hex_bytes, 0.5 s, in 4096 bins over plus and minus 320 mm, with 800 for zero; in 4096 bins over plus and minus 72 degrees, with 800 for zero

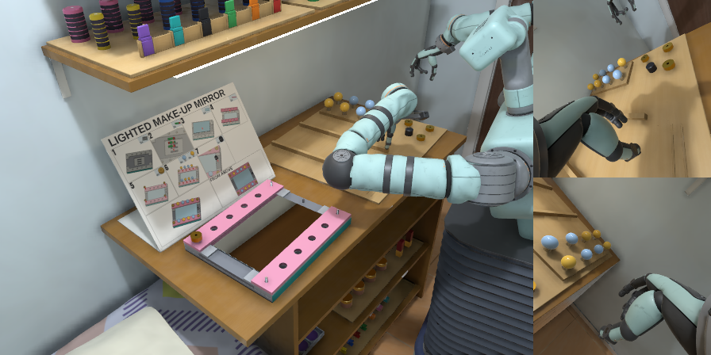R 519 617 1517, 0 100 -1, -79 0 61, 34, tips 15 6 105, 18 73 105, 4 32 88. L 320 685 1183, 0 100 -1, 13 -1 -99, 38, tips 13 -14 105, 17 -64 105, 4 -65 106. Base. Camera 754, -3 56 83, 100 5 0

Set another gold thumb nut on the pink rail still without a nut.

7FE80080180080080094A800800800800800800800800800B256448187F97F89BF873800800800800800800800800800800800800
